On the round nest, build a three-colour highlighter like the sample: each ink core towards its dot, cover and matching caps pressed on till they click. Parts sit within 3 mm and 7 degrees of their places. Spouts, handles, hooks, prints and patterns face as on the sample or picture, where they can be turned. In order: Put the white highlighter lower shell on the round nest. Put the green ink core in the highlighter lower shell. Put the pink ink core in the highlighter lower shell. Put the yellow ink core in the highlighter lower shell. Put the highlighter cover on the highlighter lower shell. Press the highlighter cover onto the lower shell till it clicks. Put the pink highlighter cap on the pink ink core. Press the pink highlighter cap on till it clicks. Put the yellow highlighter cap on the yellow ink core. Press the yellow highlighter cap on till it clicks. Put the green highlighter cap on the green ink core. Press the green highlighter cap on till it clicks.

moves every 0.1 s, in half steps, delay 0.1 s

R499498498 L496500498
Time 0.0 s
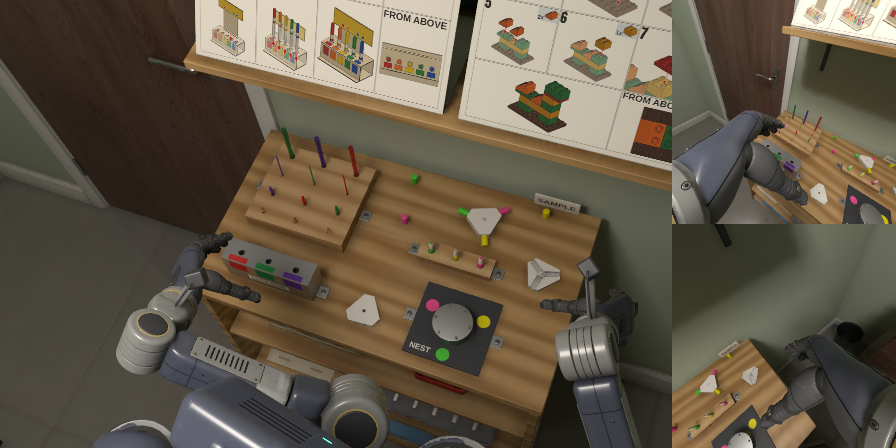C559 R552802387465575556594529519096t515488623i521606624m504606625r487607622l472604602e566806296 L419779398560573534546503411096t515512623i521394624m504394625r487393622l472396602e465773335

Lm500502500
Li498500500m500519499r500511501l500502501
R496498498 L499498498i496500500m500544485r500542494l502524507
Li495500500m501556462r502564467l506554496
Lm502542456r503552448l507562468
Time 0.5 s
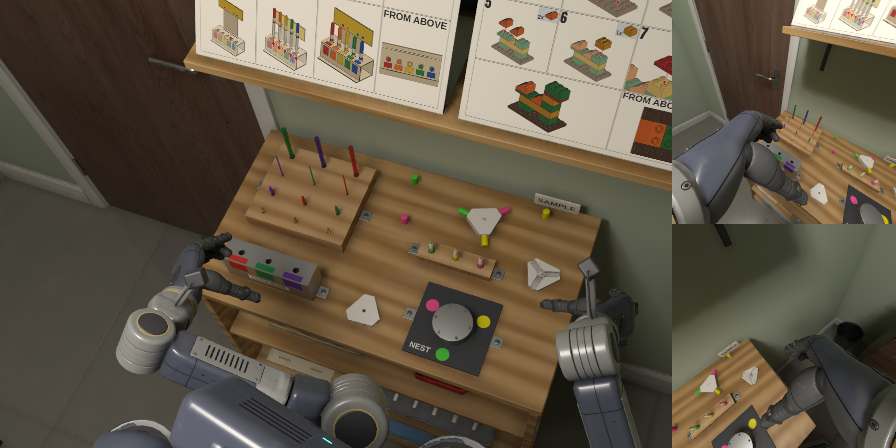C559 R552802387465575556594529519096t515488623i521606624m504606625r487607622l472604602e566806297 L419779398560573534546503411087t515512623i518395624m504426618r487421620l473410608e465773335

Li498500500m502519468r502525456l504539454
Ll502512462
Lm501501493
Lm500500495r500499495l501500494
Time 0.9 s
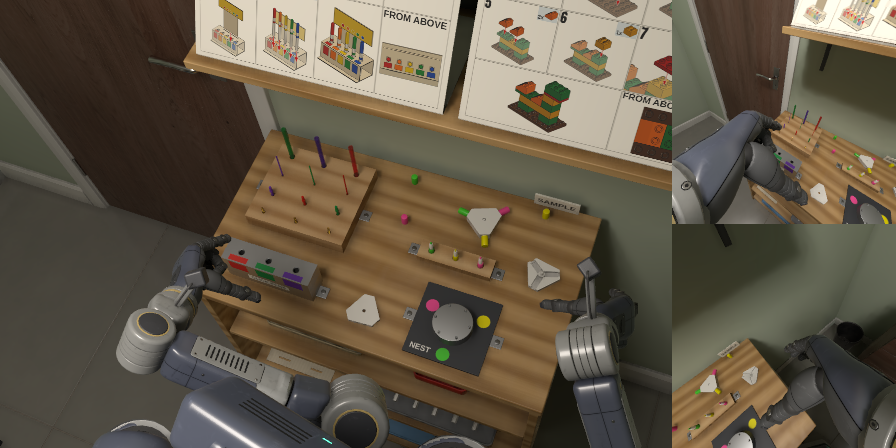C559 R552802387465575556594529519096t515488623i521606624m504606625r487607622l472604602e566806297 L419779398560573534546503411072t515512623i516395624m506457579r490461571l478461563e465774335

Rm500498500 Lr500500498l500500498
Ri498500500m500481499r500489501l500498501 Lr500500498l500500499
Ri496500500m500456485r500458494l502476507 Lr500500498
Ri495500500m502444462r502436467l506446496
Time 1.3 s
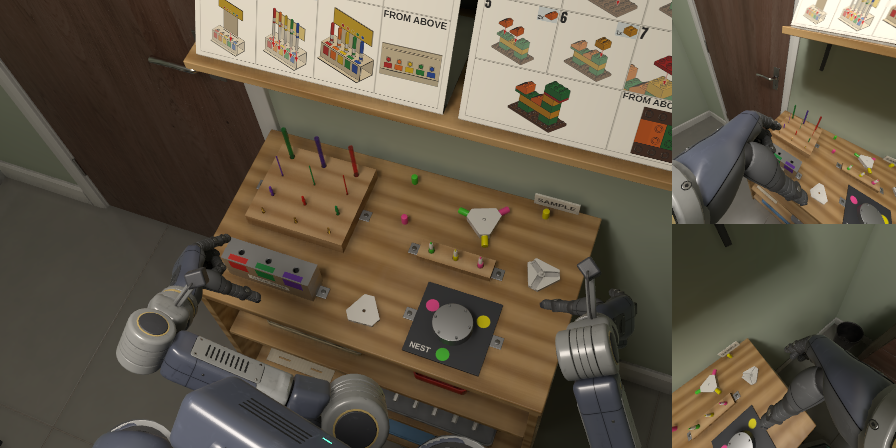C559 R552802387465575556594529519096t515488623i520606624m504595625r487600622l472603603e566806297 L419779398560573534546503411072t515512623i516395624m506456574r490460568l479461560e465774335

Rm502458456r503448447l507438468
Ri498500500m502481468r502475456l504461454
Rl502488462
Rm500498493
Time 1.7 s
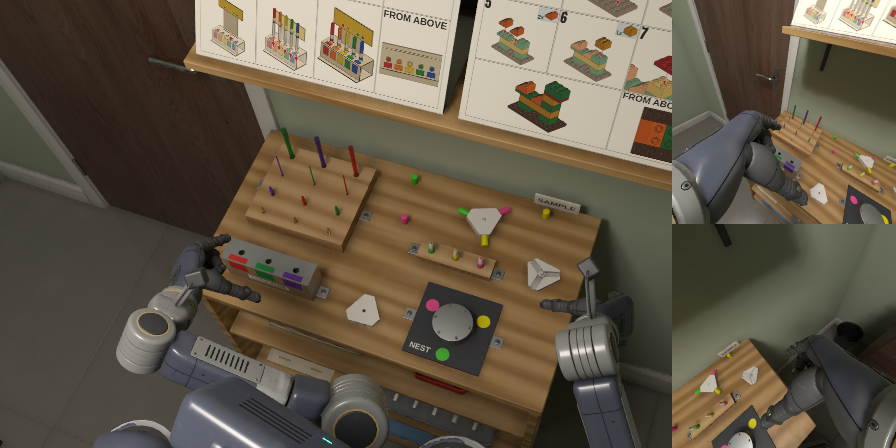C559 R552802387465575556594529519071t515488623i516604624m506544580r490539572l478538570e566806297 L419779398560573534546503411072t515512623i516395624m506456574r490460566l479461560e465774335

Rm500500495r500501495l501500494
R499492498r500500498l500500498 L496494498
R499480498r500500498e500482500 L496482498e500482500
R496464498r500500498e500466500 L498464497e501466497
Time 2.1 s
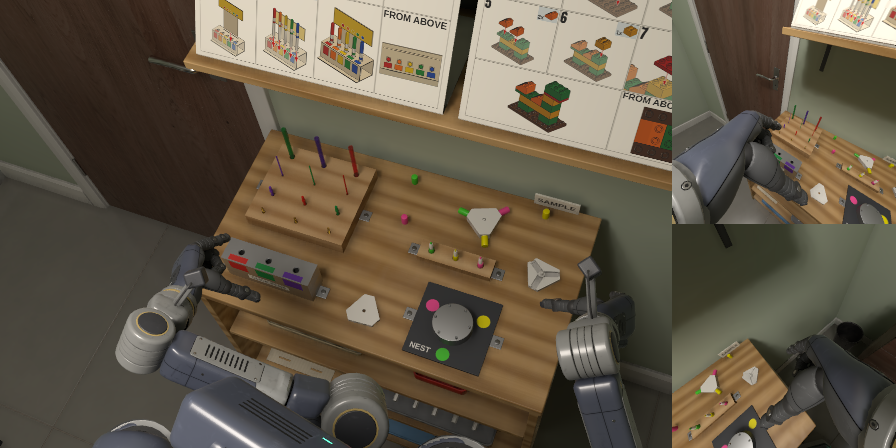C559 R552801387465575556594529519072t515488623i516605624m506544574r490540568l479539560e566805297 L419778398560573534546503411072t515512623i516395624m506456574r490460566l479461560e465773336

R496452498r500500498e501456502 L498452497e500456500
R496448498r500501499e502454503 L498450497e498456501
R499452498r500501499e501454502 L497454499e500456500
R499456498e500458500 L497458499e500458500
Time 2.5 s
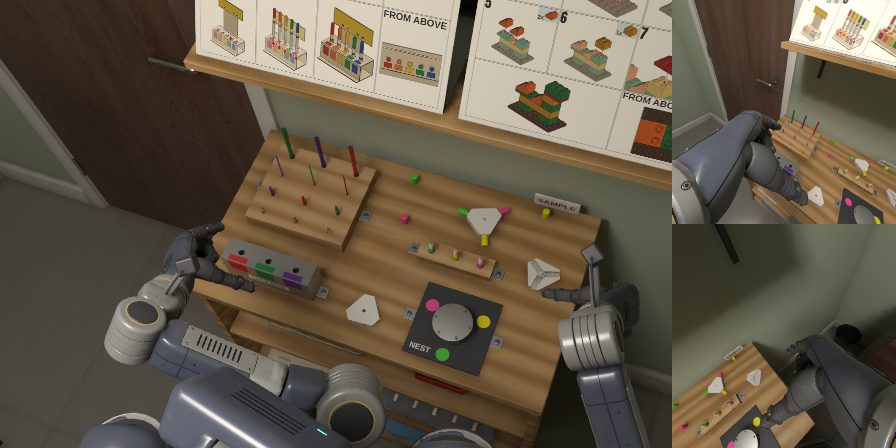C559 R552791387466575556594529519072t515488623i516605624m506544574r490540567l478539560e566796297 L419768398560573534546503411072t515512623i516395624m506456574r490460566l479461560e465764336

R498462497e498462497 L498462497e501462497
R496472498e494472494 L498474497e502472496
Re497488495
L496498498
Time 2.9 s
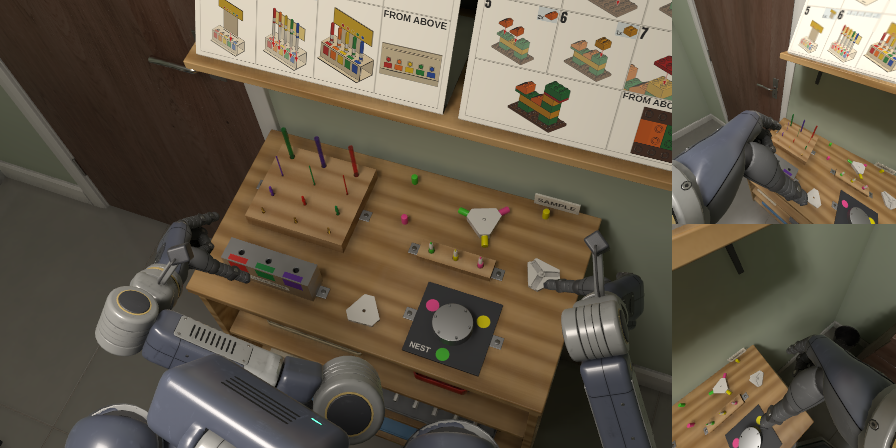C559 R552784387465575556594529519072t515488623i516605624m506544574r490540566l478539560e566788297 L419761398560573533546503411072t515512623i516395624m506456574r490460566l479461560e465756335

hold
hold
hold
R487504501501498497500t500505501i499495501 L496510500500498500500t500495501i500505501
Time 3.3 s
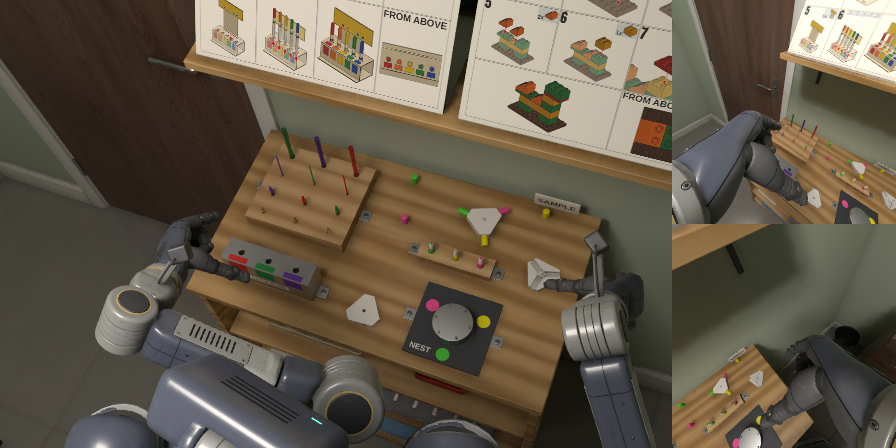C559 R552784387465575556594529519072t515488623i516605624m506544574r490540566l478539560e566788296 L419761398560573534546503411072t515512623i516395624m506456574r490460566l479461560e465756336

R473514506502494496500t500512501i499489501 L493526504500496500500t500488501i500511501
R453530516503490493500i500488501 L488550510498492501500i500512501
R436544522504486491500t500506501i500495501 L482570516498490501500t500494501i500505501e501548487
R425552527505484490500t500515501i501485501m500500499r500500499l501500499 L480582520497488502500t500485501i500515501m500500499r500499498l500500499
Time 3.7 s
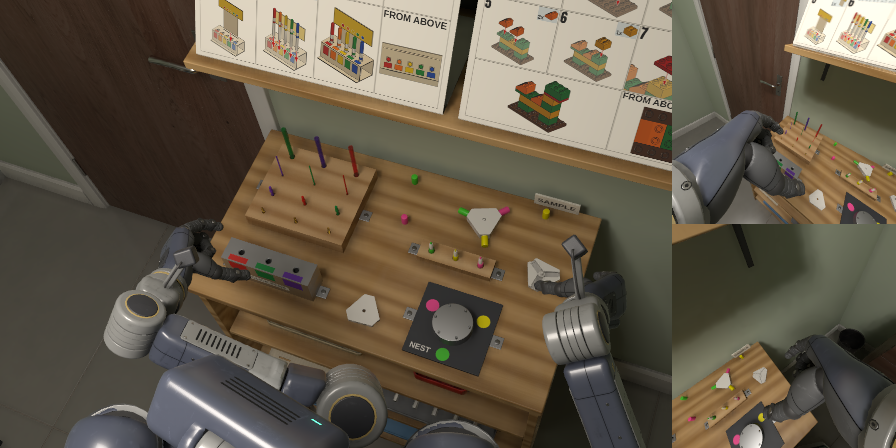C559 R545789390465576556594525525055t515499624i515594625m506544574r490540566l478539560e565790298 L417769400558574535550503413055t515501624i516406625m506456574r490460566l479461560e465761335

R420554527505482490500t500504500i500496500m501500500r500499500l501500500e486530523 L480588520497486502500t500496500i500504500m500500501r500499500l501500500
R420554527504482488500r500500501e486526523 L479590518497486502500m500500501
R420556527506482487500t500506500i500495500r501500500e485526529 L479592518497486502500t500494500i500506500m500500499
R418556528507482488500t501525498i502475498m500500497r500500497l500500498e485528536 L478592521498484504500t499500500i500499500m500500499
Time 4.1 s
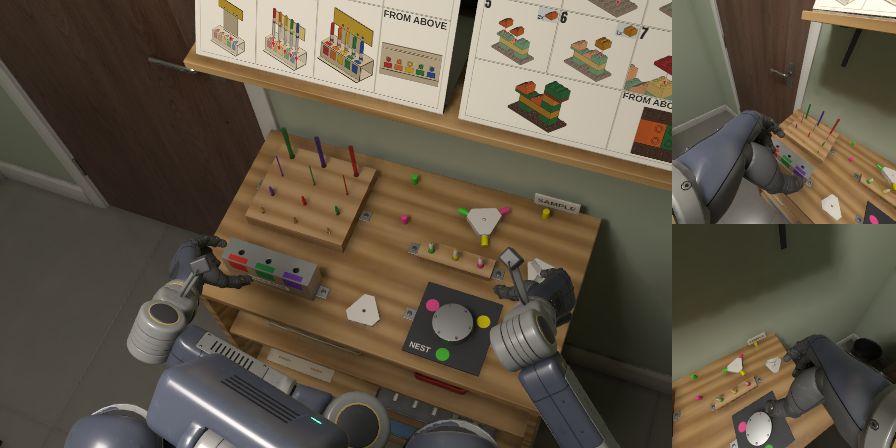C559 R528801396465577553591516538047t515504625i515588626m507544574r490540566l479539560e562797304 L413789405553575538558501418047t515496625i516412626m506456575r490459566l479461560e465774331

R418554528505482490500t500499500i500501500m499500500r500500499l499500500e485526540 L481592522498486504500
R420554527504482488500t500492499r500500501l500500501e484522546 L480590520497486502500t500504499i499495499m500500501r500501500
R422554526504484488500r500500502l500500501e482522547 L480588520497486502500
R430548524505486490500m500500501e482520542 L482578516497488502500
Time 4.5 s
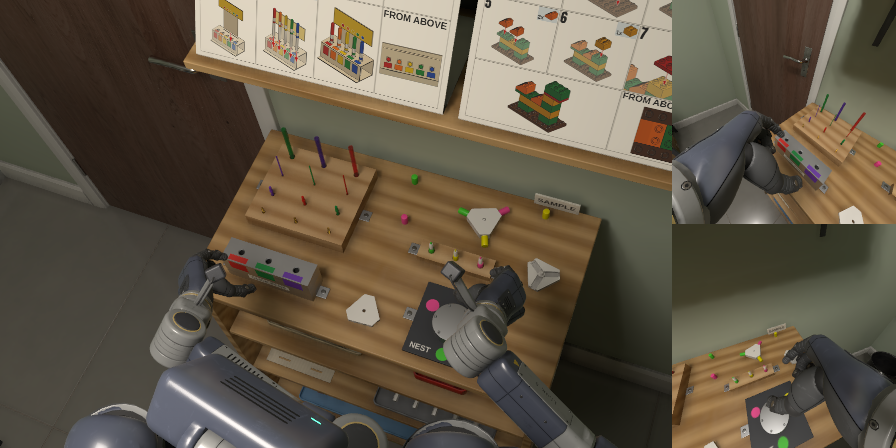C559 R511814402464578551586506551042t515508625i515586626m506544574r490540566l478539560e559803312 L409809411547577542566500425046t515495624i515412625m506456574r490460566l479461560e462787325

R442538521505488492500e484516534 L485564514497490502500
R461526513504490495500e488510522 L489542509498492501500
R475516506502494496500e493506514 L493524504
R487506501 L497510499500498500500
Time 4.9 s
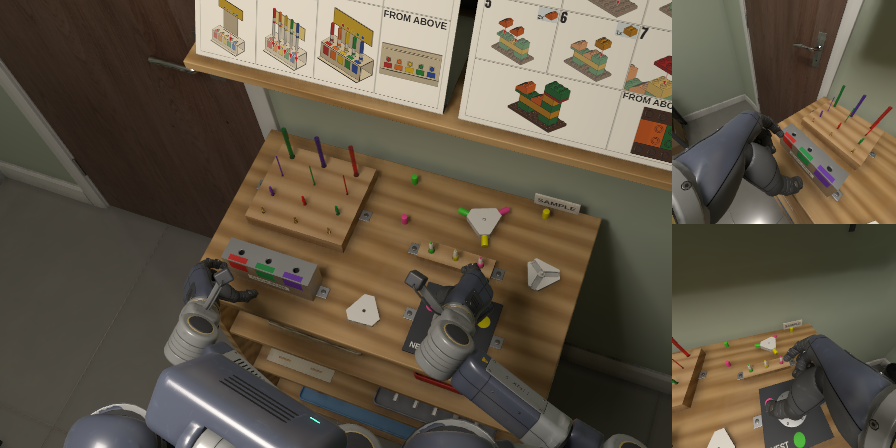C559 R500822407464578551582500558046t515505624i515588626m506544574r490540566l478539560e556806320 L406822414544578544571500430047t515496624i515411625m506456575r490460566l479461560e460793323

hold
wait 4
L496500498
R498498497
hold
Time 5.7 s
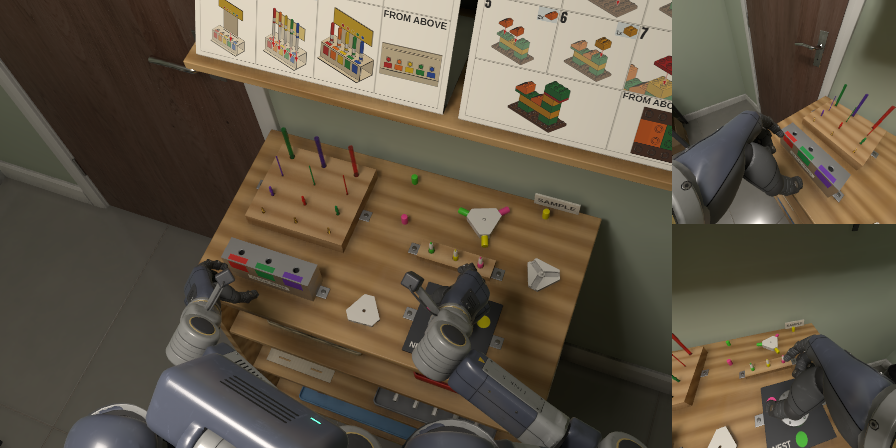C559 R499822407464578551581500558046t515505624i515588626m506544574r490540566l478539560e555806321 L406822414544579544571500430047t515496624i515411625m506456575r490460566l479461560e460793322

hold
hold
Le491518494
Le475548483
Le461568475
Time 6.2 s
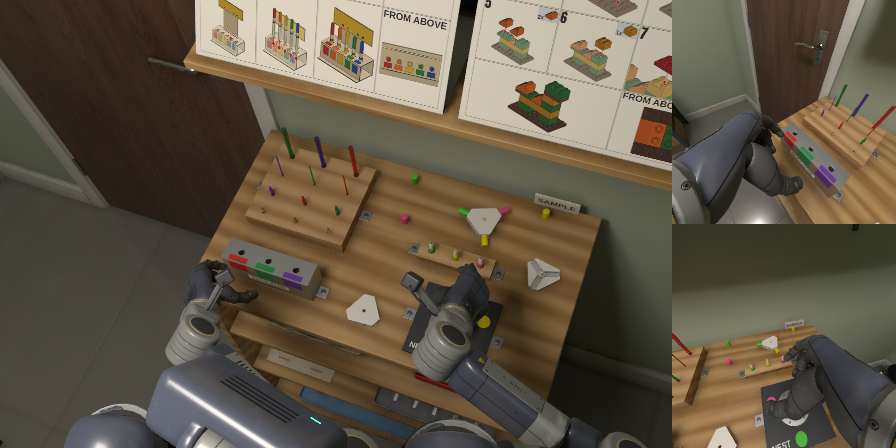C559 R499822407464578551581500558046t515505624i515588626m506544574r490540566l478539560e555806321 L406822414544579544571500430047t515496624i515411625m506456575r490460566l479461560e459795322

Le452574476
Le445572478
Le440568481
L499498498500500500500e435564484
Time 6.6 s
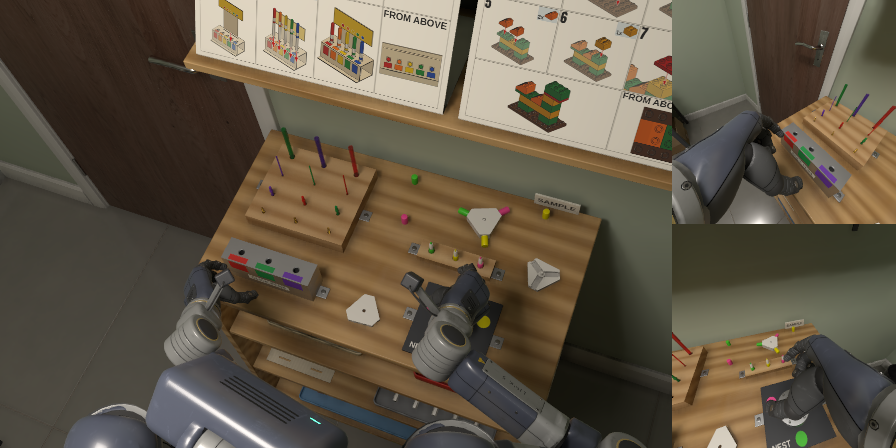C559 R499822407464578551581500558046t515505624i515588626m506544574r490540566l478539560e555807321 L406822414543579544571500430047t515496624i515411625m506456575r490460566l479461560e449810317

Le430560488
Le427554490
Le422550493
Le419546495
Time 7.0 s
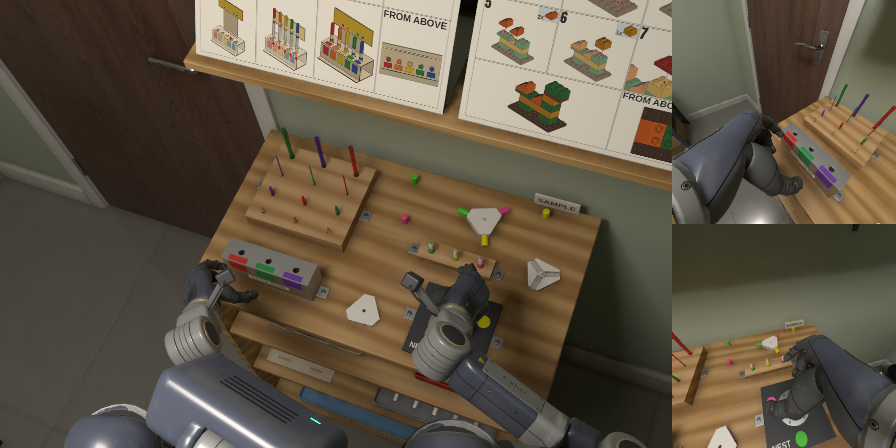C559 R499822407464578551581500558046t515505624i515588626m506544574r490540566l478539560e555806321 L406822414543579544572500430047t515496624i515411625m506456575r490460566l479461560e434823313

Le418540498
Le417532501
Le419526504
R499498498 Le425520505
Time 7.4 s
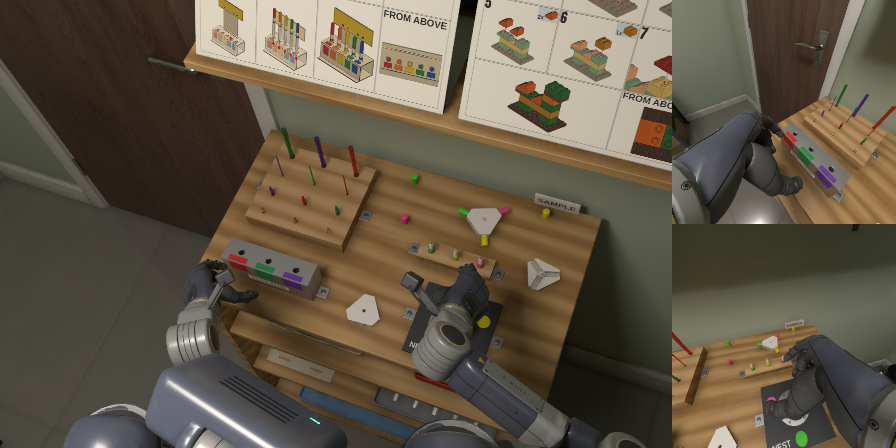C559 R499822407464578551581500558046t515505624i515588626m506544574r490540566l478539560e555806321 L406822414543579544572500430047t515496624i515411625m506456575r490460566l479461560e416832313

Le439514506
hold
hold
hold
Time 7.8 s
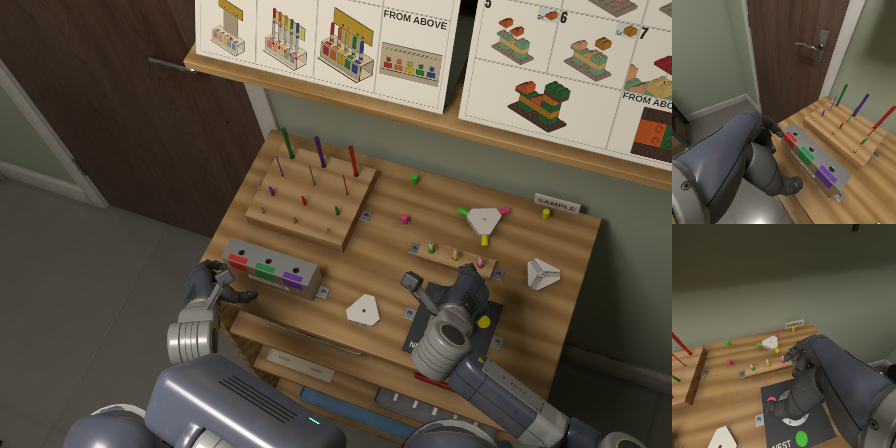C559 R499822407464579551581500558046t515505624i515588626m506544574r490540566l478539560e555806321 L406822414543579544572500430047t515496624i515411625m506456575r490460566l479461560e403835313

hold
B502500494
B506500480
B510499462
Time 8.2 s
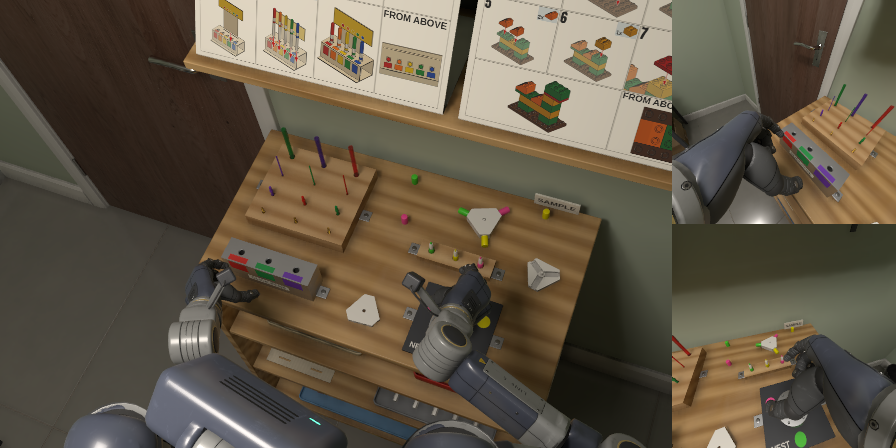C559 R500822406465578551582500557046t515505624i515588626m506544574r490540566l478539560e555806321 L407822415544579543571500429047t515496624i515411625m506456575r490460566l479461560e404835314

B514498448
B517498439
B518498437
B517498441
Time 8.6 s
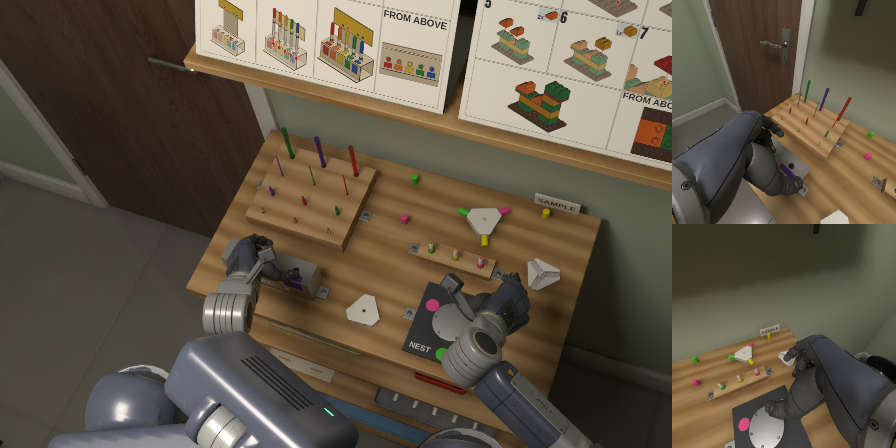C559 R520822402474579556590500543046t515505624i515588626m506544574r490540566l478539560e559806310 L429822425550579536558500419047t515496624i515411625m506456575r490460566l479461560e409835325

L496498496 B514498451
B510499465
B504499482
hold
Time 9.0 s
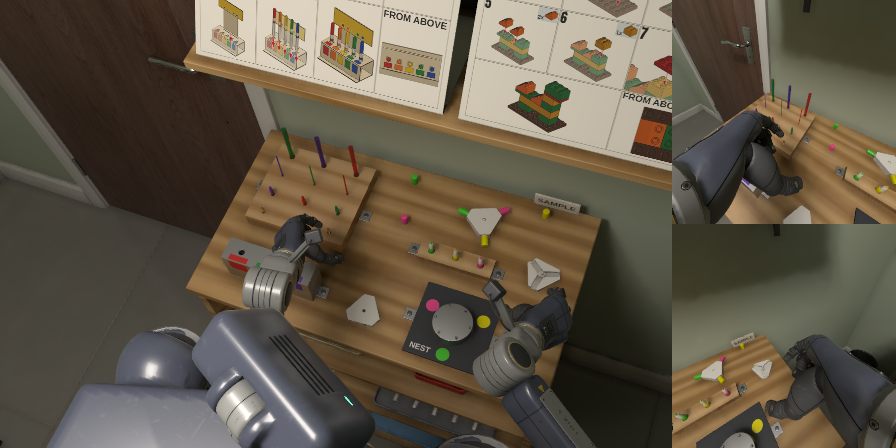C559 R535822396481578559595500531046t515505624i515588626m506544574r490540566l478539560e562806298 L448822432554579529547500412047t515496624i515411625m506456575r490460566l479461560e415835336

hold
hold
hold
hold
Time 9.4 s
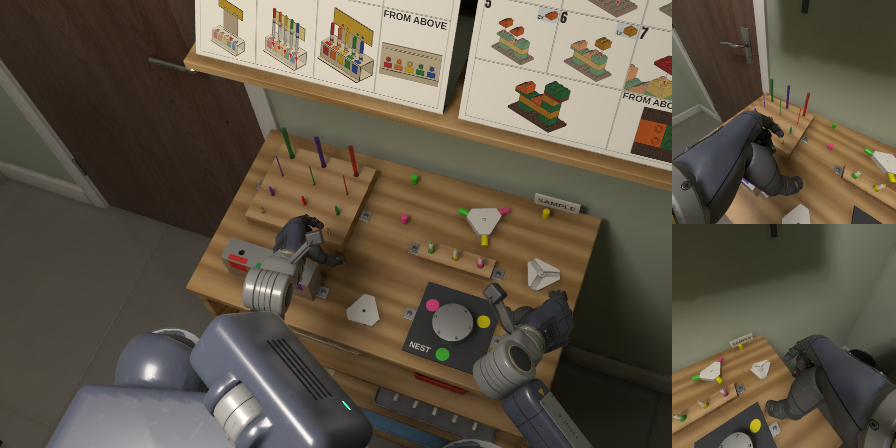C559 R534822396481578559595500530046t515505624i515588626m506544574r490540566l478539560e562806297 L448822431555579529547500412047t515496624i515411625m506456575r490460566l479461560e415835336

hold
hold
hold
E504501
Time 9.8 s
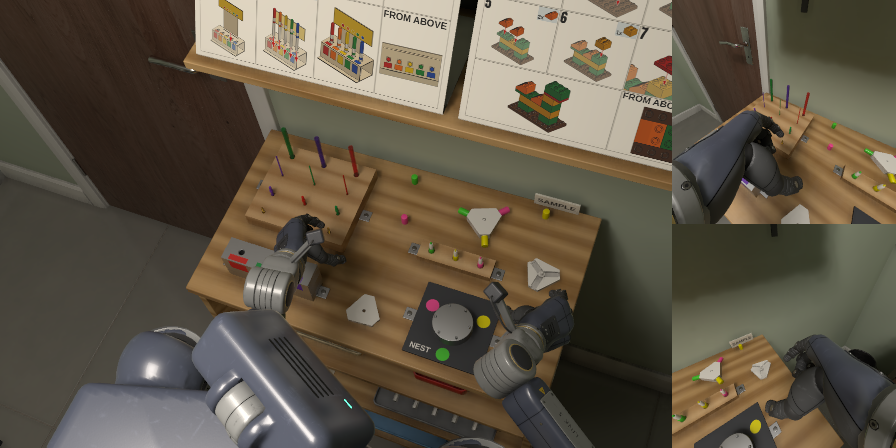C559 R535822396481578559595500530046t515505624i515588626m506544574r490540566l478539560e562806297 L448822431555579529547500412047t515496624i515411625m506456575r490460566l479461560e415835336

E524504
E553508
E579512
E586513
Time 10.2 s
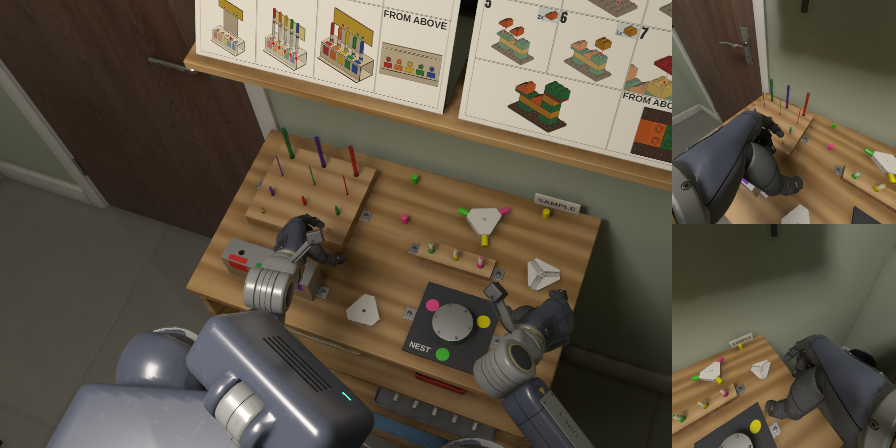C559 R535822396481578559595500530046t515505624i515588626m506544574r490540566l478539560e562806297 L448822431555579529547500412047t515496624i515411625m506456575r490460566l479461560e415835336

E571511
hold
hold
hold
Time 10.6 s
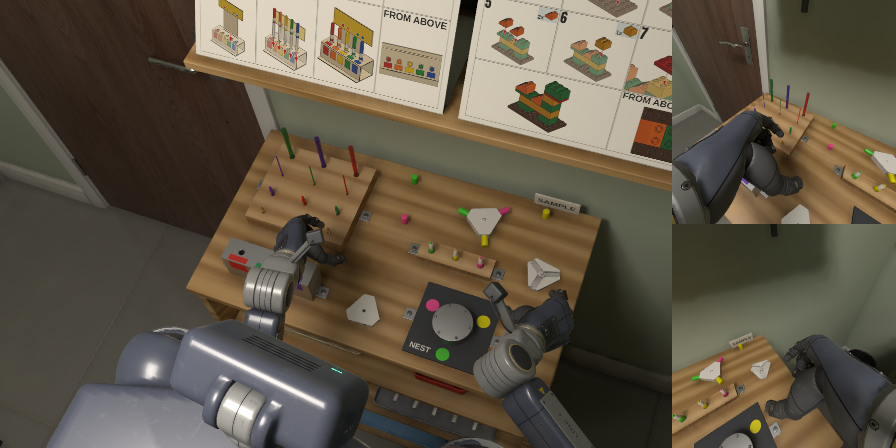C559 R535822396481578559595500530046t515505624i515588626m506544574r490540566l478539560e562806297 L448822431555579529547500412047t515496624i515411625m506456575r490460566l479461560e415835336

hold
hold
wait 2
R502508508500502500500 L504502498500506500500
R507518519500504500500 L511506499500512500500
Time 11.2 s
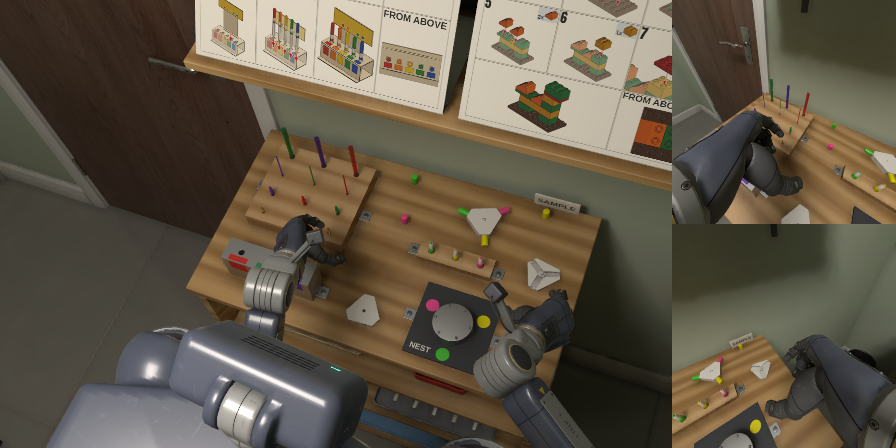C559 R535822396481578559595500530046t515505624i515588626m506544574r490540566l478539560e562806297 L448822431555579528546500411047t515496624i515411625m506456575r490460566l479461560e415835336

R516534537497508499500 L521510498501520502500
R524548553497512499500e491514545 L532514498501528502500
R527556565497516499500e489512554 L538516499501534502500
R531558567497516499500e486512558 L541518498501538502500
